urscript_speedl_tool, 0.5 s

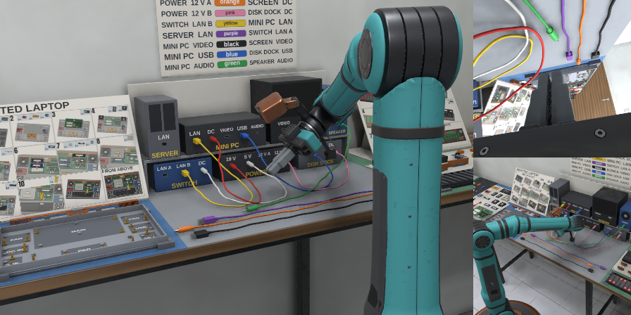R 77 320 1152, -72 63 -30, 39 0 -92, 2. Camera 415, -1 24 97, 100 4 0

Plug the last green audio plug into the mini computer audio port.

speedl(in_tool([0.036, 0.015, 0.095, -0.19, 0.02, -0.15]), a=5)
rq_move(208)
